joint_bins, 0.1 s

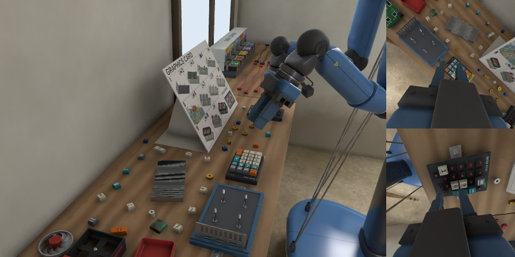R joints -23 -5 113 1 -110 -61, 368 -86 45, -2 1 -100, 100 -8 -2, 40. L joints 28 -9 138 0 -95 0, 408 394 191, 50 27 -83, 48 -88 0, 28. Torso joints 702. Base. Camera 372 1162 564, 23 -85 -47, -97 -26 0

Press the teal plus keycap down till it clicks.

128 128 126 128 130 128 109 128 129 127 128 128 128 77 128 128 128 128
